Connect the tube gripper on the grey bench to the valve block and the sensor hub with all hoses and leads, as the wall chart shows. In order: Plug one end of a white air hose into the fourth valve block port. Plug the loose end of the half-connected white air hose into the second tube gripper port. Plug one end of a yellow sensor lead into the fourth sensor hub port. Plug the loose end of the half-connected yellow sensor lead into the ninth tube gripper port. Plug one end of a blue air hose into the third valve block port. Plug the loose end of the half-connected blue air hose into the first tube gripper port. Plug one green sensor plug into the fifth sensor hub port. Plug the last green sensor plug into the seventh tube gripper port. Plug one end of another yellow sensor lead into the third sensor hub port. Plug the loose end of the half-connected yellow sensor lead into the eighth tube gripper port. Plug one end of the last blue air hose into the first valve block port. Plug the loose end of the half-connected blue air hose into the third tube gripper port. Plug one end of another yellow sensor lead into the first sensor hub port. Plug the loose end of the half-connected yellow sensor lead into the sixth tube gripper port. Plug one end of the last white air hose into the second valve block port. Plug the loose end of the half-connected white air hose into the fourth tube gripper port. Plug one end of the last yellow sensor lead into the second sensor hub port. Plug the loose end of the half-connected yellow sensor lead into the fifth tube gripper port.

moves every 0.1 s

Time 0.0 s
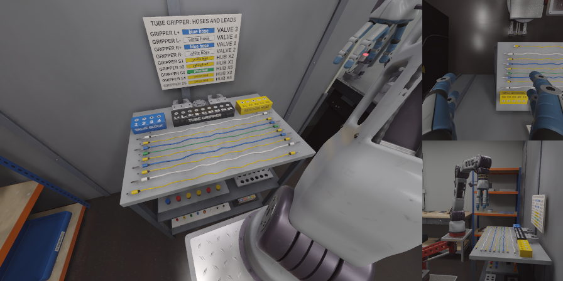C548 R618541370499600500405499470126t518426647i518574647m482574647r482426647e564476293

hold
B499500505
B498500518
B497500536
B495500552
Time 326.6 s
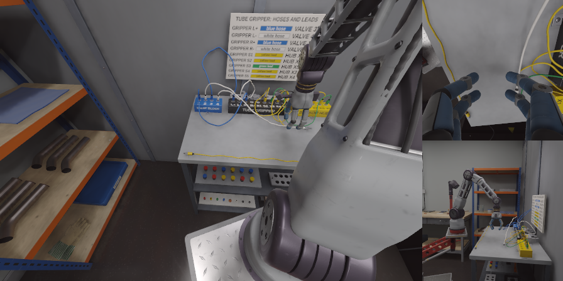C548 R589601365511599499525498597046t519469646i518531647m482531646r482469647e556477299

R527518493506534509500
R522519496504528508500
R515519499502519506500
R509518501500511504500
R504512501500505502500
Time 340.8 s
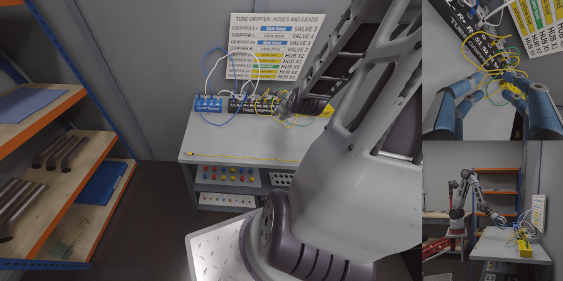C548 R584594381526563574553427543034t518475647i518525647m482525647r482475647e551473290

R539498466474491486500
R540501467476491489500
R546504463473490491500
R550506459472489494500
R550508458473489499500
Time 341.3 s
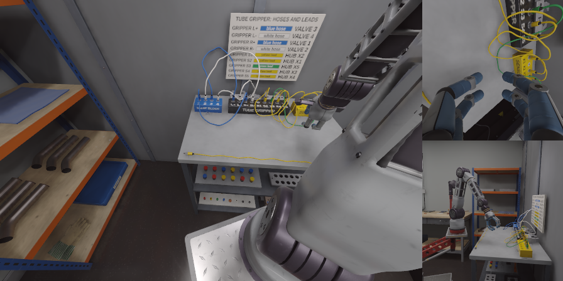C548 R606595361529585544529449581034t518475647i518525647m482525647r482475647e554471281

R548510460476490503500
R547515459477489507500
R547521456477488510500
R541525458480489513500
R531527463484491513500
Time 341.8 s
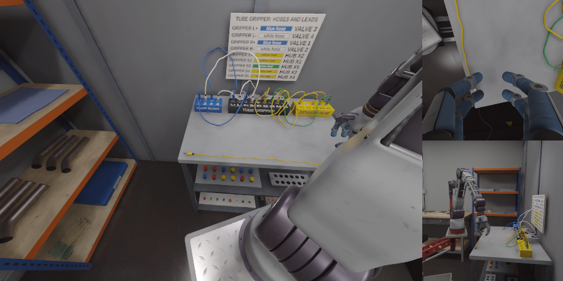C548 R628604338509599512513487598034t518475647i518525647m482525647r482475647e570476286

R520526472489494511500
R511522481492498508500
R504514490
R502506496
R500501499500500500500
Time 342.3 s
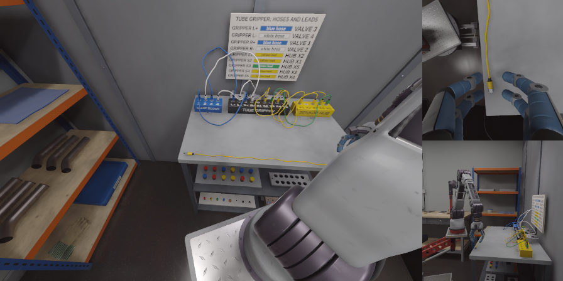C548 R633612329497600501509500600034t518475647i518525647m482525647r482475647e582481290

hold
hold
R499509497499497500500t500501500i500499500m500499500r500502500
R499518495499494500500t500505500i500496500m500495500r500505500
R499524495500494500500t500505500i500495500r500506500
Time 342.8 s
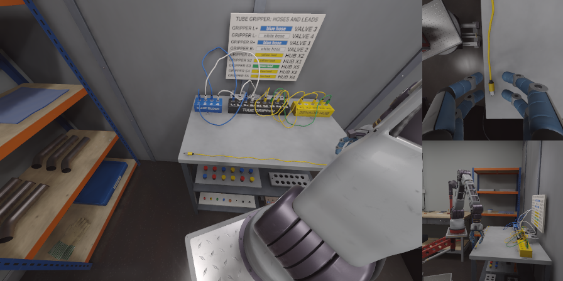C548 R633616328496600500505500600031t518477647i518524647m482524647r482477647e584483291

R499522497500495500500t500505500i500495500m500495500
R499519499t500503499i500496499m500496499r500505499
R500515500t500509497i500488496m500488496r500513496
R500511500t500500501i500499500m500499500r500500499
R500508500t500498501r500497501
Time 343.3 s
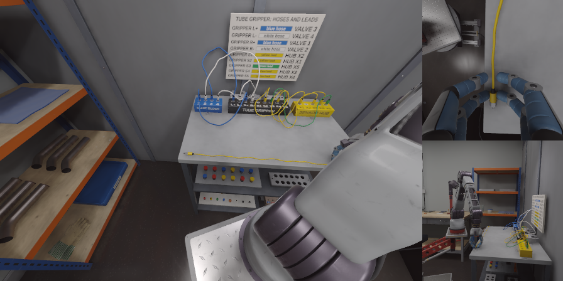C548 R632624327496600500500500600012t518486645i518514644m482514644r482487644e588486294

Rm500506503r500493503
Rt500494502m500507503r500493503
Rt500494502i500504502m500508504r500492504
Rt500493502i500505502m500509504r500491504
Rt500498502i500503502m500507503r500493503
Rt500505500i500498501m500505502r500495502
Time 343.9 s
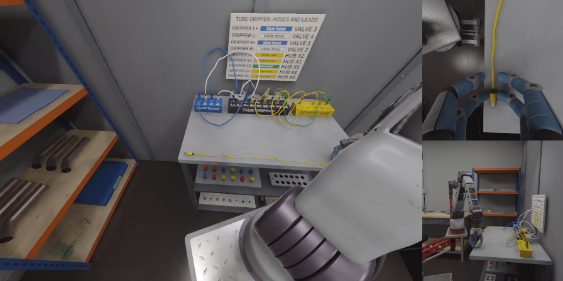C548 R632624327497600500500500600020t518480647i518516645m482514645r482486645e588486294

hold
Rt500507499i500498501
R500508499t500506500i500497501
Rt500501500
Ri500497501m500504502
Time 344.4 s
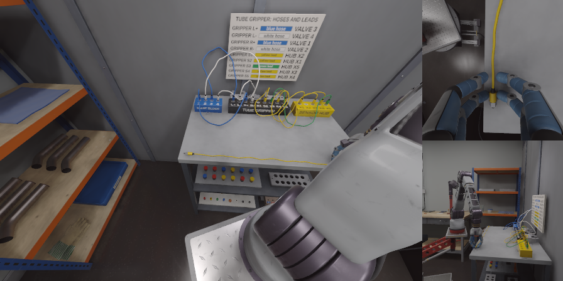C548 R633624327497600500500500600012t519485647i518513646m482515645r482486645e588486294

R499508500i500497501
Ri500497501
Ri500497501
Ri500497501
Ri500496501
hold
Ri500496501
Ri500496501
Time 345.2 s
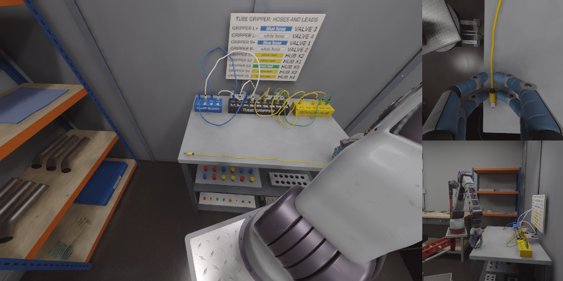C548 R633624327497600500500500600008t518485647i518509646m482514645r482485645e588486294

hold
Ri500496501
hold
Ri500496501
Ri500497501
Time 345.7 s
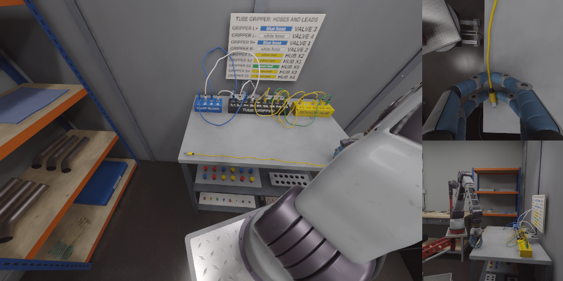C548 R633624327497600500500500600003t518485647i518504646m482514645r482485645e588486294

Rt500502500i500499501m500503502
Rt500514494i500486492m500487495r500513495
Rt500525487i500472481m500472486r500528486
Rt500533480i500463469m500462476r500538476
Ri500463471r500536478
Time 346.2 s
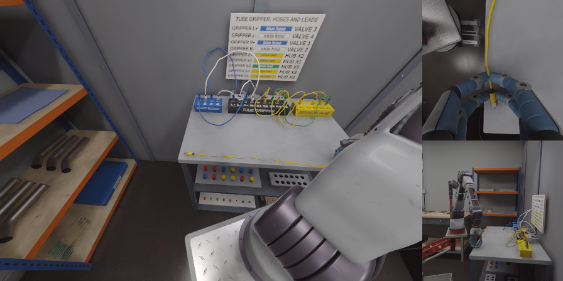C548 R632624327496600500500500600000t519487646i518499644m482511644r482488643e588486294

Rt500531482i500467473m500465478
Ri500468474
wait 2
R499499501
R499490502
R500478505502500501500
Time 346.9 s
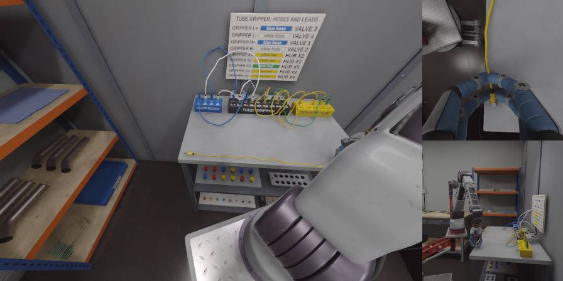C548 R632622327496600500500500600000t519487646i518498643m482511644r482488644e587485293

R501470510504501503500
R502468519511503510500
R502470528518504516500
R503474533522504519500
R503478536522504520500
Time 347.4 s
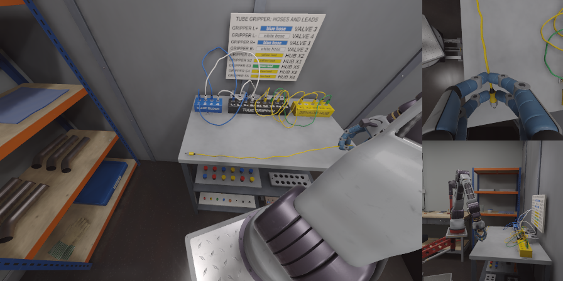C548 R632607340475594525508476597000t519487646i518498643m482511644r482488644e587484288

R503482538523504520500
R503485539523504520500
R502488539522504521500
R502490539521504522500
R502491539520506522500
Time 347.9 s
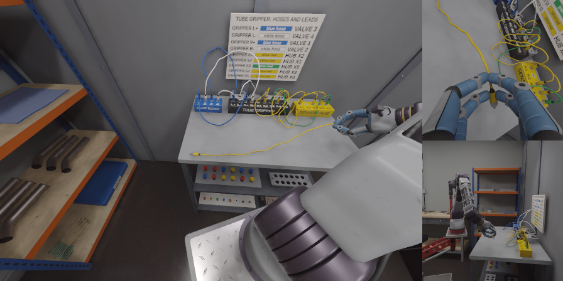C548 R633599361449564558529449581000t519487646i518498643m482511644r482488644e601493291

R502493539519508523500
R501494539518511523500
R501495540516512524500
R500496540515514524500
R500498540513515523500
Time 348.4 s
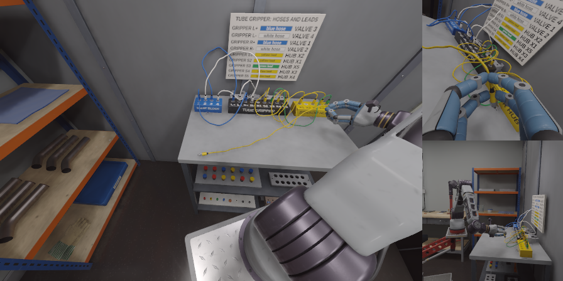C548 R634594382447523581564449557000t519487646i518498643m482511644r482488644e612508299

R499498539510517523500
R499499540508519523500
R499500539506520522500
R499501539504521522500
R498502539502522521500
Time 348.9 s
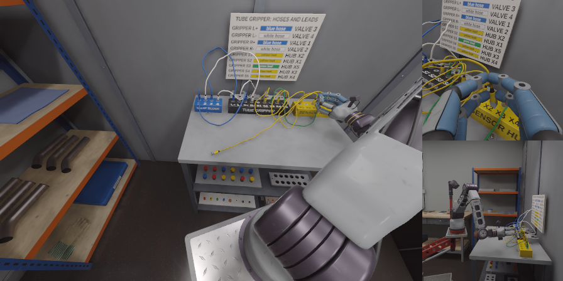C548 R634593403473497596594475525000t519487646i518498643m482511644r482488644e611515311

R498504538501523520500
R498505533499521517500
R498506528497518514500
R499506523497513510500
R499507518498509506500
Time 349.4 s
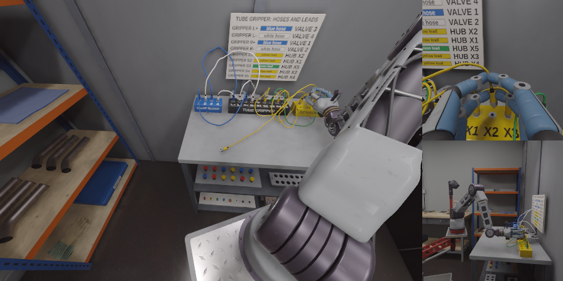C548 R635596418504497600600499496000t518487646i518498643m482511644r482488644e602514322

R500505510
hold
hold
hold
hold
hold
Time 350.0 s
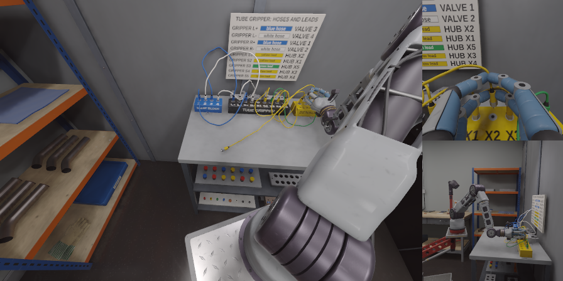C548 R635597419507497600600500493000t518487646i518498643m482511644r482488644e600515324

hold
R500501500500500503500
R501503501500500506500
R501504501500500507500
R501504500500500507500
R500508500
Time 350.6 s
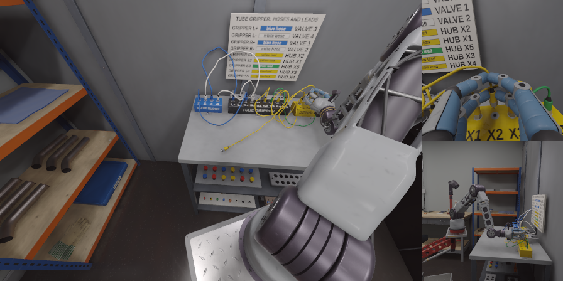C548 R635598420507498600599509493000t518487646i518498643m482511644r482488644e600516324

R500512500
R500512500
R500507500
R500507500
R500508500
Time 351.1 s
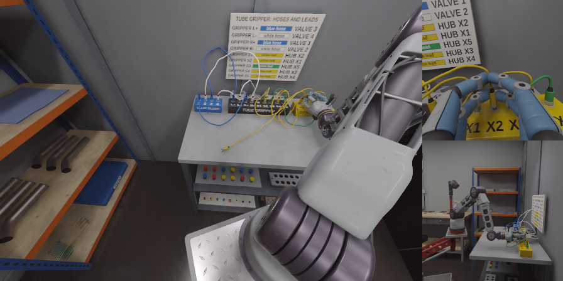C548 R635603420507498600599510493000t518487646i518498643m482511644r482488644e602519326

R500510500
R500511500500500501500
R500513500
R500514500
hold
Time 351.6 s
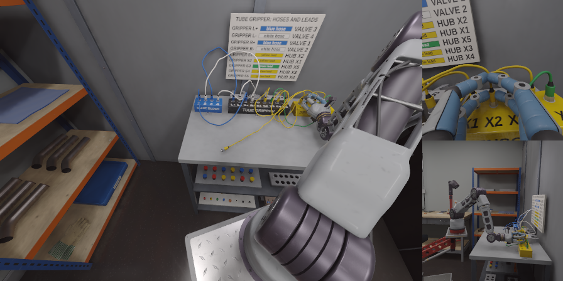C548 R635605420507497600599510493000t518487646i518498643m482510644r482488644e603522327

R499510500
hold
hold
R499506500
R499502500
R499500500
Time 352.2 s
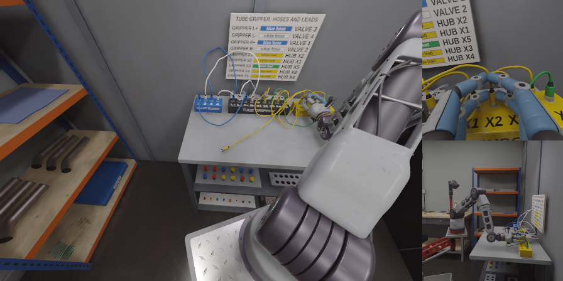C548 R635605420507497600599511493000t518487646i518498643m482510644r482488644e603521327

R499498500
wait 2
R500499500t500530482m500466478r500535478
R500500499t500521488i500479484m500475486r500525486
Rt500503497i500505499m500496498r500505498
R500500499t500490500i500524503m500512502r500489502
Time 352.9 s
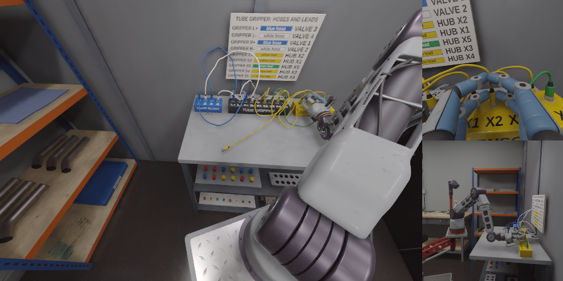C548 R635605419507498600599510493000t518487646i518500643m482511644r482488644e603521326

R500500498t500487501i500527504m500515503r500487503
R500500495t500486502i500525504m500515503r500486503
R499500487498502501500t500494501i500511501m500513502r500491501
R498498478497502504500t500499500i500502500m500511501r500493500
R495495467495501510500t500502500m500504500r500498500
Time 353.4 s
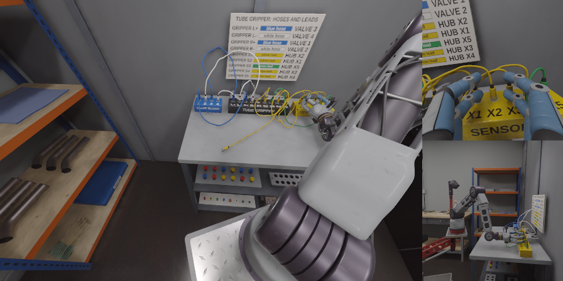C548 R635604414509500600599513491037t518474647i518526646m482529647r482473647e603518324

R492493461493498517500m500497500r500501500
R488489461492494525500r500502500
R484488465490490532500m500496500r500502500
R479487469487489535500
R476487472483489535500r500501500
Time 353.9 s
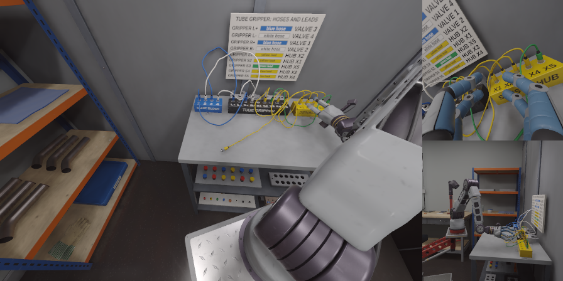C548 R627600396494517598584554496034t518475647i518525646m482526647r482475647e601503309

R471488474480489533500
R466488476476490531500
R461489477472492527500
R456490477469494524500
R451491477466496520500
